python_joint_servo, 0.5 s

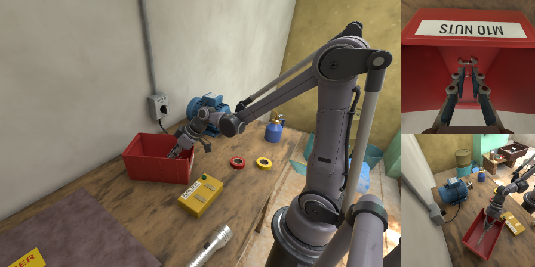R joints 6 12 135 23 62 137, 485 30 68, 51 30 -81, -51 86 0, 14. Camera 54 409 528, 51 -68 -53, -80 -60 0
arm.servo_j([0.110, 0.209, 2.363, 0.409, 1.082, 2.396])
arm.gripper.move(0.014)

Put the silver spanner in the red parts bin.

arm.servo_j([0.109, 0.326, 2.516, 0.406, 1.084, 2.398])
arm.gripper.move(0.000)
